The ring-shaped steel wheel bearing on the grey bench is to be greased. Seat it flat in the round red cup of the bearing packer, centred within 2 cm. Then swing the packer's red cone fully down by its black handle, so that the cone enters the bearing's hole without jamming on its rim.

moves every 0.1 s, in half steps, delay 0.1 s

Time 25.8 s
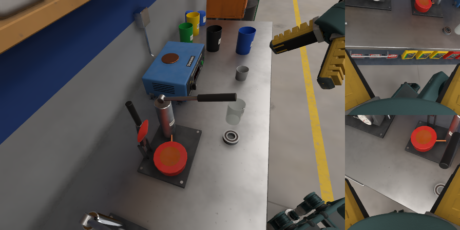C551 R549552316429568480479506598087e662508294 L601538195430556544549493587087e719519180

hold
R504514510499504499500
R509536525496512496500
R514562539492520494500
R517580546489526491500
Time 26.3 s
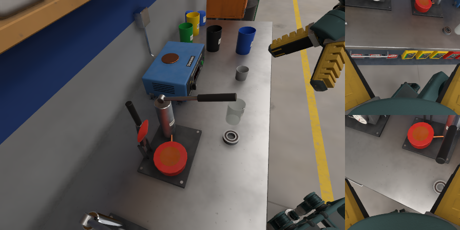C551 R551557320430569483485509598087e661507294 L601538195430556544549493587087e719519180

R519588551491530490500
R517594549492534488500
R515596546492534488500
R512596543492536488500
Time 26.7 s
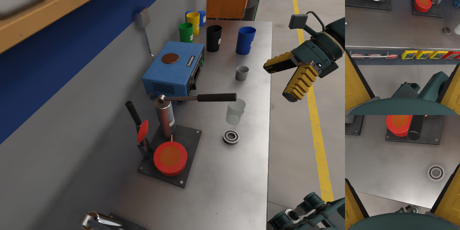C551 R554576330433574494509516598087e656506296 L601538195430556544549493587087e719519180

R509594537494536487500
R507594534495536488500
R503590530498536489500
R502590526498536489500
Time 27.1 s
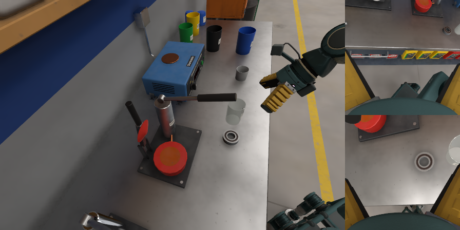C551 R556597338439579507535519592087e644505302 L601538195430556544549493587087e719519180

R496588522499536487500
R493588519499536487500
R489586518501538489500
R486582515502536490500
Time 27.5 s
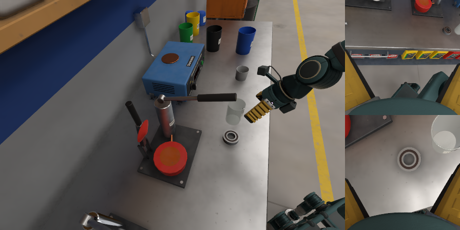C551 R555616343451584521560515578087e628507311 L601538195430556544549493587087e719519180

R484582515502536487500
R481582512502536487500
R478578512505534488500
R475572509505532488500e415552537
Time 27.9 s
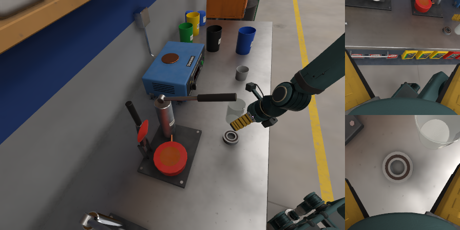C551 R551634346466588534580508559087e608515320 L601538195430556544549493587087e719519180

R478562506503528489500
R483548505502524493500
R487530501502514496500
hold
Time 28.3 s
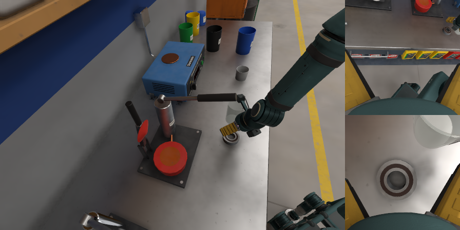C551 R546646348480589541590501543087e592525326 L601538195430556544549493587087e719519180

hold
R501498501500500500500
hold
hold
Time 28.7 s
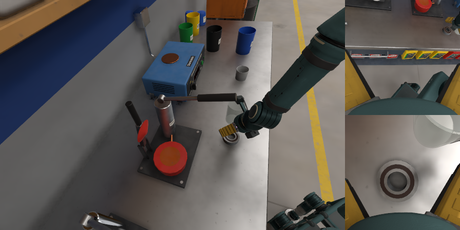C551 R546647348481589542591500542087e590526326 L601538195430556544549493587087e719519180

R493512498
R486528496
R483542496
R485552498
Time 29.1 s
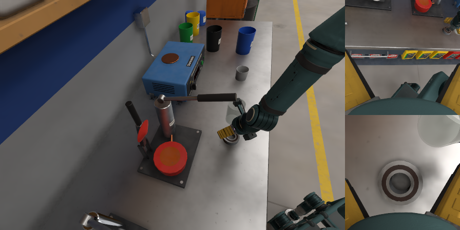C551 R544651347481589542591500542087e588528327 L601538195430556544549493587087e719519180

R492548500
R497538500
R499522499
hold
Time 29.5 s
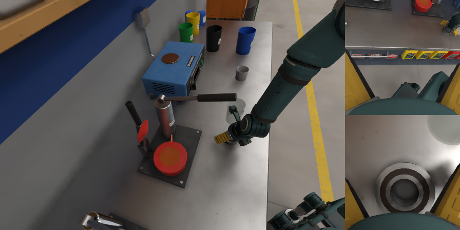C551 R542660347481589542591500542087e581536330 L601538195430556544549493587087e719519180

hold
R500500500500500500460
R500500500500500500460
R500500500500500500460
hold
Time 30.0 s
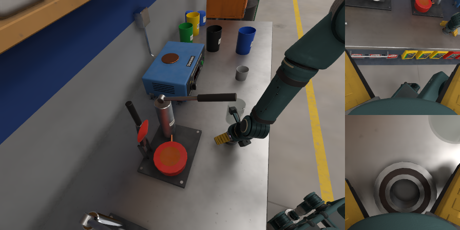C551 R542660347481589542591500542087e580537330 L601538195430556544549493587087e719519180

R500500500500500500460
R500500500500500500460
R501500501500500500490
R500500500500500500490
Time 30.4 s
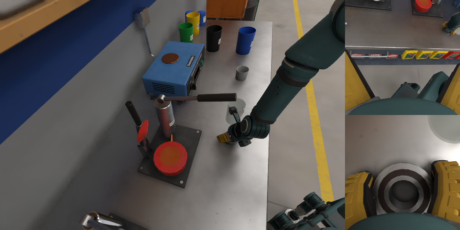C551 R542660347481589542591500542061e580537330 L601538195430556544549493587087e719519180

R500500500500500500490
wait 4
R500486500
R497470494
R489462473500498500500
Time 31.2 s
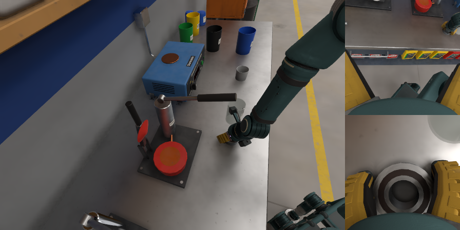C551 R543659347481589542591500542060e580537330 L601538195430557544549493587087e719519180

R476460449500494500500
R460460431500490500500
R450460424500488500500
R440456422500486500500
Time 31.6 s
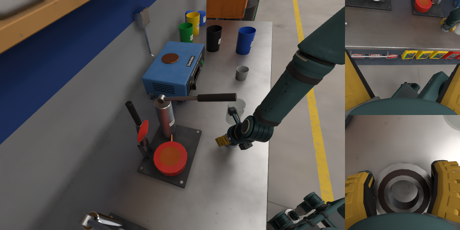C551 R538651337479589541589500546060e582531324 L601538195430556544549493587087e719519180

R434452427500486500500
R430454437500488500500
R422458446500488500500
R409468461500486500500
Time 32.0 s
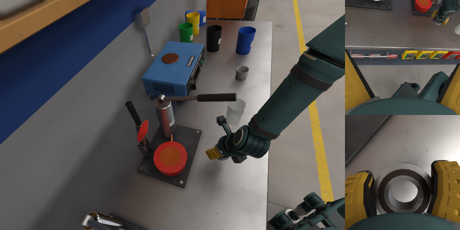C551 R524642321475589539584500554060e581528317 L601538195430556544549493587087e719519180

R399476478500486500500e469528498
R398490498499486501500
R397498512499486501500
R401500519500486503500
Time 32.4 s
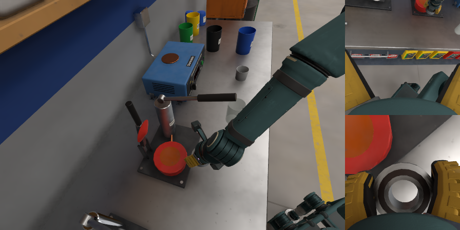C551 R504637316472589536578500562060e575533316 L601538195430556544549493587087e719519180

R414502518501488501500
R431502516501490501500
R450502513500494500500
R474500510
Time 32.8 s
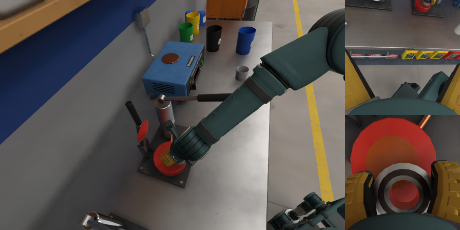C551 R485637318469589533572500569060e566543317 L601538195430556544549493587087e719519180

hold
R500498500
hold
R499500501
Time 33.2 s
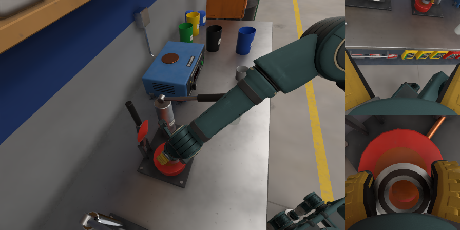C551 R481638320468589533572500570060e565546317 L601538195430556544549493587087e719519180

R491506505
R484514509
R484522509
R485522508
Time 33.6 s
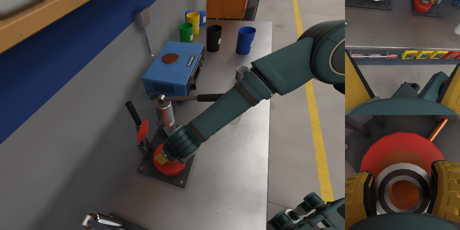C551 R479639320468589533572500570060e563548317 L601538195430556544549493587087e719519180

R493518504
R499514501500498503517
R501508501
R501504501500500500500
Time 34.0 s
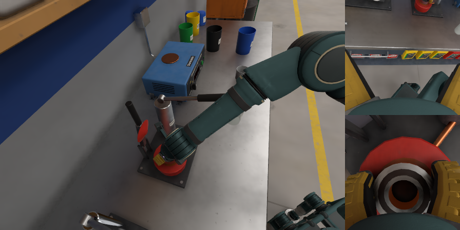C551 R477644322467589533571500570060e561551317 L601538195430556544549493587087e719519180

hold
hold
R501500499
hold
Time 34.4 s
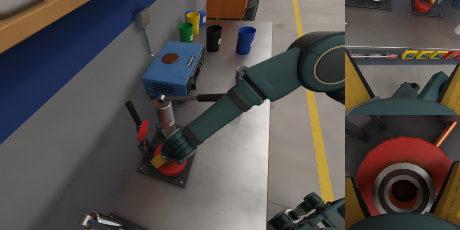C551 R477644322467589533571500570082e561552317 L601538195430556544549493587087e719519180

hold
hold
R506480497
R512456495500496500500
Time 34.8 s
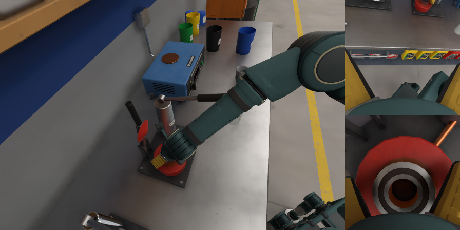C551 R478644322467589533571500570082e561551317 L601538195430556544549493587087e719519180

R513432494500490500500
R514418495501484501468
R507406496501480501500
R499402499501478501500
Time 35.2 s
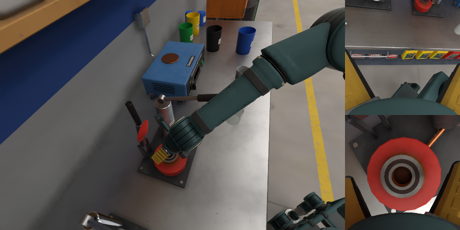C551 R480628320464588531565500576082e568542318 L601538195430556544549493587087e719519180

R492400500501476501500
R487402501501476501500
R486398502501478501500
R481398503501478501500
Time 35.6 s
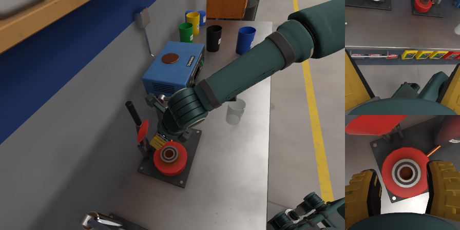C551 R479607320458587524551500586052e576534320 L601538195430556544549493587087e719519180

R470408508501478501500
R454416515501478501500
R441440521500484500500
R435464524500492500500
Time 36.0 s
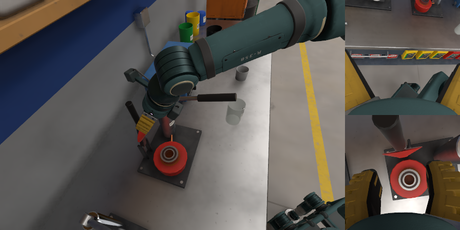C551 R471587322454587518537500593051e578533321 L601538195430556544549493587087e719519180

R444482521
R460494515
R480498507
hold
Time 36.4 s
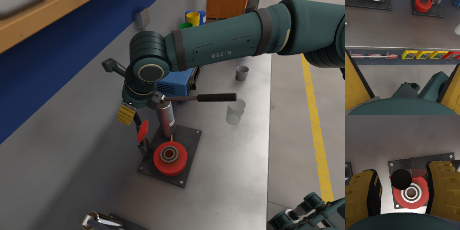C551 R461584326454587517535500594051e568542319 L601538195430556544549493587087e719519180

hold
hold
R500500500500500500461
hold
R500500500
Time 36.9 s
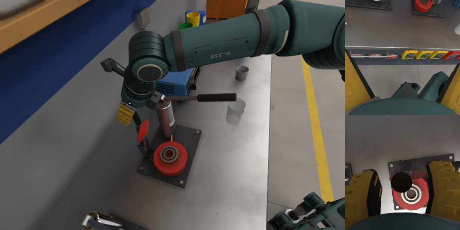C551 R460584326453587517535500594051e568543319 L601538195430556544549493587087e719519180

hold
hold
hold
R501502499
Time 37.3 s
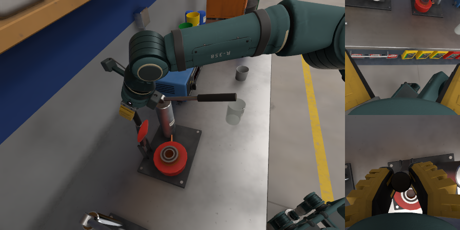C551 R461584326453587517535500594017e568543319 L601538195430556544549493587087e719519180

R515502492499500501496
R532506487
R551512479500500500500
R565520474
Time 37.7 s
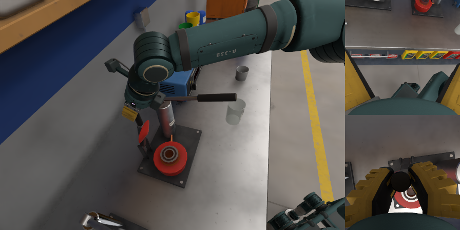C551 R463584325453586517535501594016e571539320 L601538195430557544549493587087e719519180

R575530470
R579540469
R577550469
R574558471
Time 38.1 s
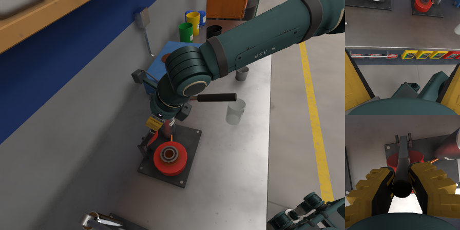C551 R479590319452586517535500594015e584528321 L601538195430556544549493587087e719519180

R568566474499500499508
R562572476
R552578480
R546584483
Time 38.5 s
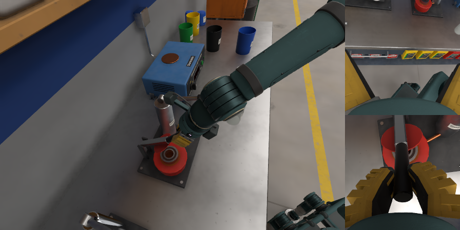C551 R495604314453587517534501594015e591522320 L601538195430556544549493587087e719519180

R536584486501500499507e483514505
R527582489e474520507
R520572493500500500500
R513560496
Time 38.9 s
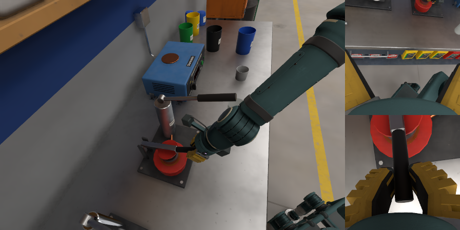C551 R503623310453587517534500594017e587525320 L601538195430556544549493587087e719519181

R506544497
R504532499
hold
R501504499
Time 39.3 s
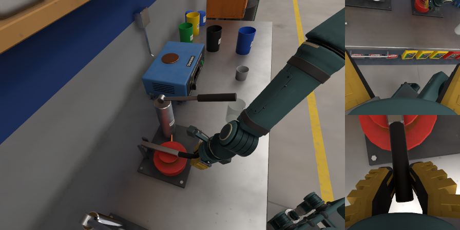C551 R505633310453586517534500594018e582529320 L601538195430556544549493587087e719519181

hold
hold
R501504499499500499524
hold
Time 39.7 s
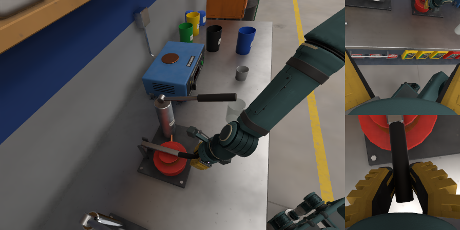C551 R505633310453586517534500594017e582529320 L601538195430556544549493587087e719519180

hold
hold
hold
hold
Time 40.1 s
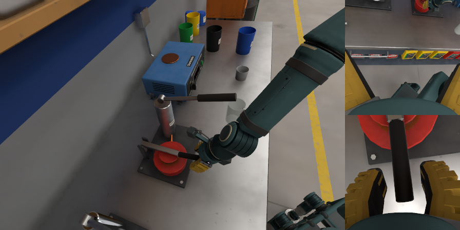C551 R505634310453587517534500594042e582529321 L601538195430556544549493587087e719519180

R500488500501500501540
R500470500503500503540
R500448500501500504528
R503432500503500506500
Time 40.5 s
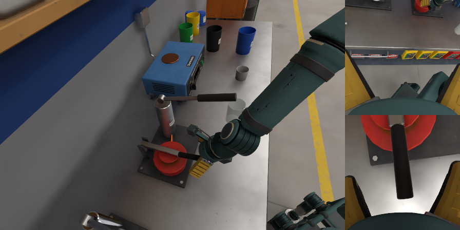C551 R505629310452586518534500594086e584528320 L601538195430556544549493587087e719519180

R504424499503500506500
R506424497503500506500
R504432499503500506500
R504446499503500506500
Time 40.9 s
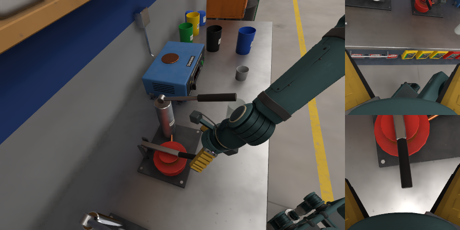C551 R506613309448583519534500594087e593520317 L601538195430556544549493587087e719519180

R501464499
hold
hold
hold
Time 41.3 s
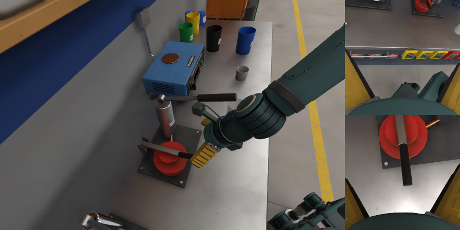C551 R506607309446582520534500594087e599517316 L601538195430556544549493587087e719519180

hold
hold
hold
R500500500
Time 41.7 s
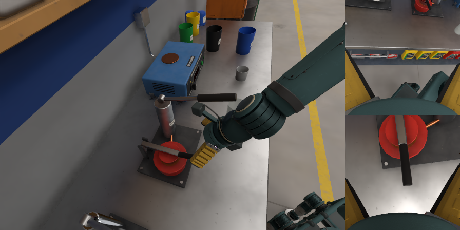C551 R506607309446582520535500594087e599517316 L601538195430556544549493587087e719519180

hold
hold
hold
hold
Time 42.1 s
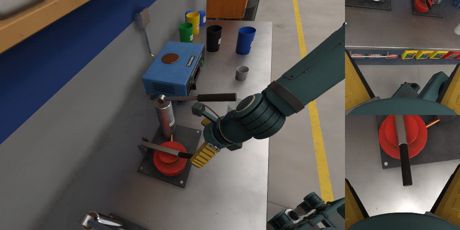C551 R506607309446582520535500594087e599517316 L601538195430556544549493587087e719519180

done
